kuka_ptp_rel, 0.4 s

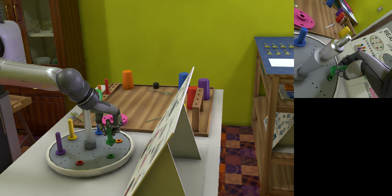R joints 95 55 76 59 -58 -54 -43, 614 -321 896, -1 0 -100, 81 59 0, 9, tips 14 28 105, 18 50 105, 4 49 105, -8 34 55. Torso joints 724. Base. Camera 944 -1129 1336, -23 90 -37, 97 23 -4

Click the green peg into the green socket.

PTP_REL {A1 -1.71, A2 -0.68, A3 0.55, A4 -3.31, A5 2.06, A6 0.20, A7 -2.66}
GRIP(0.0)
